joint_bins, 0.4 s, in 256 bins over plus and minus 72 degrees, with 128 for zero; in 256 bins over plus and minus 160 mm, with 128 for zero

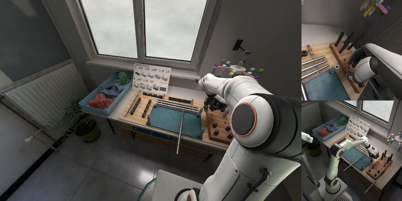R joints -1 13 104 -58 61 68, 645 -91 170, -1 0 -100, 50 -87 -1, 28, tips 21 42 177, 34 91 178, 9 91 178, -14 57 94, -30 55 84. Torso joints 458. Base. Camera 21 181 731, 70 21 -68, 29 -96 0

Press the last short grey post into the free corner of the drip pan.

149 138 113 142 111 100 53 128 128 128 128 128 128 128 128 128 128 128 128 128 128 128 128 128 128 128
